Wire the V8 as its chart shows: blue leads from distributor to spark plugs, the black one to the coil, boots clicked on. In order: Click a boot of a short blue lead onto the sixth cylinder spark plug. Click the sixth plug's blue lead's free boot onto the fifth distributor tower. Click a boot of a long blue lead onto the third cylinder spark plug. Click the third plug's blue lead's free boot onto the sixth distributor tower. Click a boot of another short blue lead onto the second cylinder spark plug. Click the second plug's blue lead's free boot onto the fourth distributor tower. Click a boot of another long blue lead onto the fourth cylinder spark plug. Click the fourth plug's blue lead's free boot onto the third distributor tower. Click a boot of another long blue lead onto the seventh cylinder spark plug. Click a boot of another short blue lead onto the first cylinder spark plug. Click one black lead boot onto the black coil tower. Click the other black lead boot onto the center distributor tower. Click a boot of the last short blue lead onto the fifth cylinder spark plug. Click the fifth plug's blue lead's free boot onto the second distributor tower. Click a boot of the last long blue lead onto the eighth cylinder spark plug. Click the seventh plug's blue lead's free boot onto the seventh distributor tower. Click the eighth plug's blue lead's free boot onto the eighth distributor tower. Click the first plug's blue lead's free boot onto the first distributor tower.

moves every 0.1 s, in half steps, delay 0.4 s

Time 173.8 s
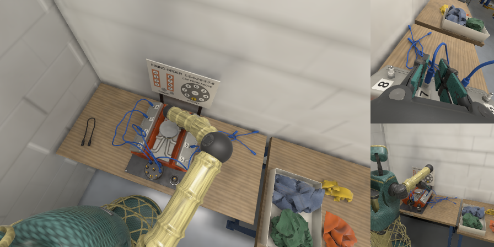C566 R533770359577558475470499404024e535655297

R539442456493458529500e594432400
R560462441491458530500e608448382
R570482433491458530500e611464369
R570504428493460529500e610484362
R566520426493460529500e603506363
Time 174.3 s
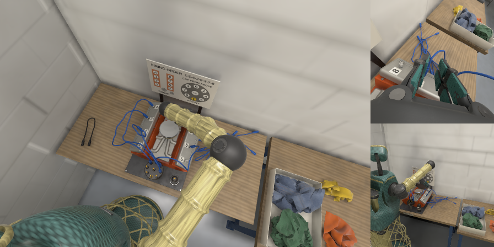C566 R529752357572569490493492401024e541640288

R559536429492462532500e592522369
R550546434492462532500e581536375
R539556440494464531500e569546388
R527564445495466532500e556550401
R518568449495466532500e546554414
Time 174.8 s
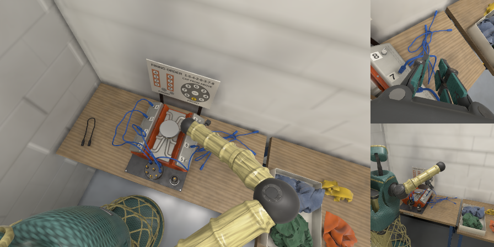C566 R547752338550586509534490407024e569632253

R512570454494468531500e537556429
R506574459495470529500e528554446
R501576466497472528500e523556458
R497576471496474527500e517556476
R495574478496476524500e513556487
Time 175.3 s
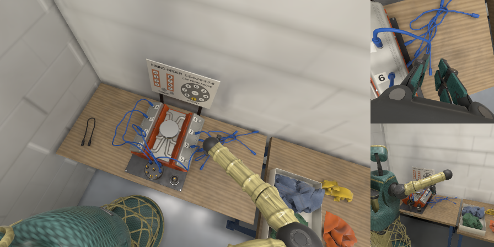C566 R555768323518597516565500424024e586644224

R491570486498480520500e507550502
R488570492498482517500e505550509
R489562499499488511500e501544517
R490556503499494506500e498532523
R493538503e496520521
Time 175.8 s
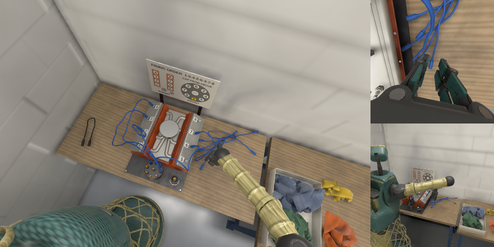C566 R554791314488598513580517443024e592662215

Re499508506
hold
hold
hold
hold
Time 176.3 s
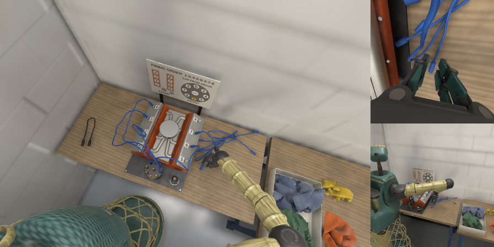C566 R552803315482598511583521448024e592669220

hold
R499500498
hold
hold
R498502501500500500504
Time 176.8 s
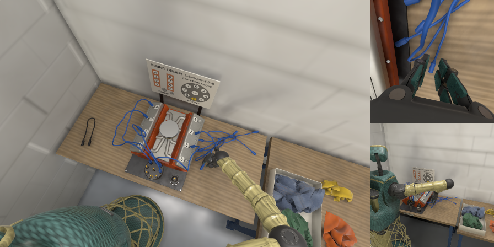C566 R552803315482598511582521448024e592669219

R497520500
R496538501
R494552502
R494556505e495532525
R493550503e495530519
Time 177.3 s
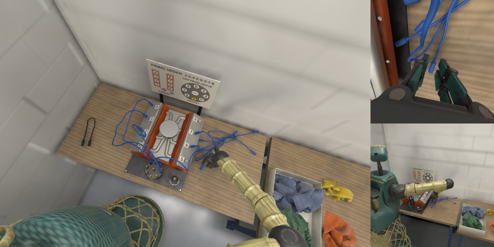C566 R552804314482598511582521448028e591670220

R494538502e495522517
R494524499e500514513
R495512504e498506510
R497510503e498506507
R498506501e499502506
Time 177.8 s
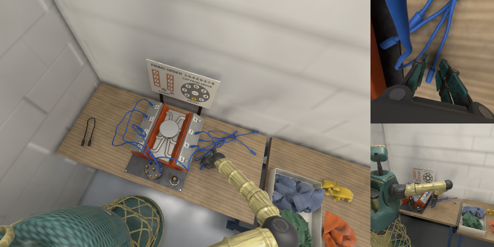C566 R551817315482598511582521448028e590676226

Re500504503
hold
hold
hold
R498506501500500500472
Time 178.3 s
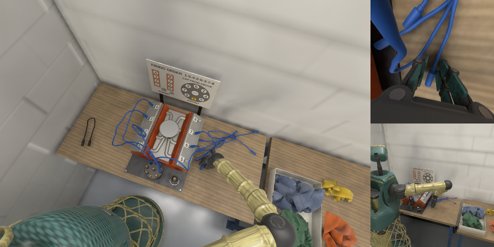C566 R550819315483598511583521447028e589678228

hold
hold
hold
hold
hold
R498474501
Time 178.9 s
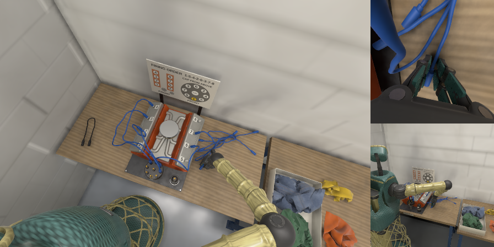C566 R550820315483598510583520447016e589678229

R498442501e509472472
R500420500
R497412497502500499500
R499402498502502496500e507444458
R502392499501504489500e504438461
R509384492501504476500e496422473
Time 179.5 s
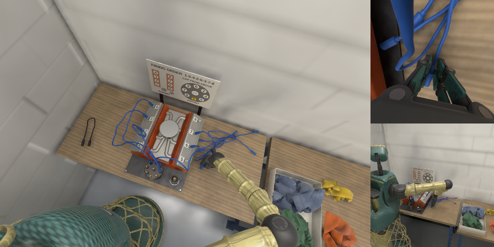C566 R550812316483598511582521447015e591673224

R517380489501504466500e489410480
R523380484499504457500e486414483
R528380480498502453500e481416489
R534380478499500457500e482418478
R535378477501496463500e484430461
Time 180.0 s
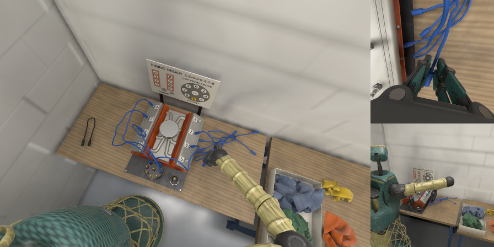C566 R552787315492599514583514446015e591659216

R534376475503494472500e491444438
R534374475505492481500e495458417
R534376475508488491500e497472397
R532378476509488498500e501492386
R532376476511490504500e501512383
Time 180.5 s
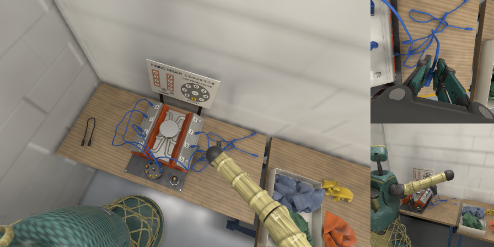C566 R560751308530594515583482447015e587635203

R532376479512492508500e500526389
R532376479513496516500e499536398
R531378480513500523500e498536409
R529378482514504527500e498538424
R527378483517508530500
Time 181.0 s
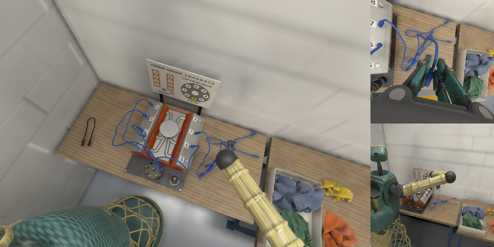C566 R569718302531591527587484453015e587635173

R524378486516512533500e501540453
R521376488518512532500e502536470
R515374490514512524500e499512483
R509372495511510514500e498492501
R502372499508504507500e497474515
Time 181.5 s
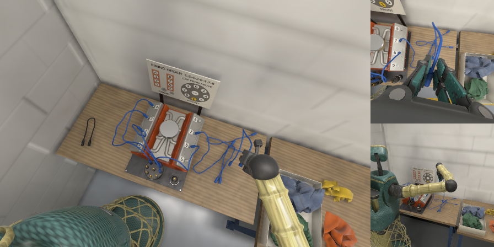C566 R577685297511591540586511450015e586645154

R497378503e494458521
R494392502500500500500
R496410501
R498418501
R500424500e494468521
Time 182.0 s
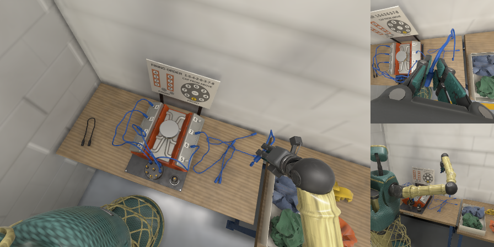C566 R581651294500587549579530446015e585642154

R500452500e499486514
hold
R498500501
hold
hold
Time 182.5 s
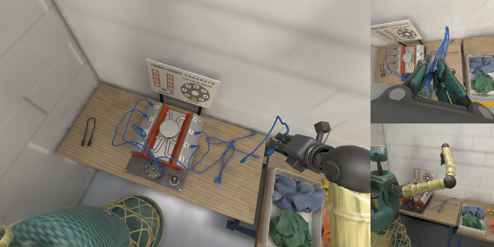C566 R580628294500587549578530446015e583632159

hold
hold
hold
hold
hold
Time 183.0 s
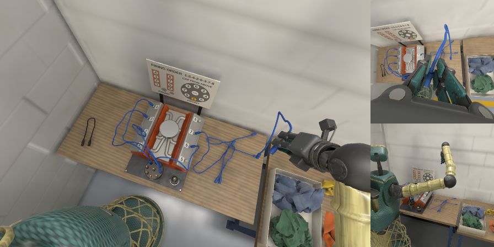C566 R581628294500587549578530446015e583632159

hold
hold
hold
hold
hold
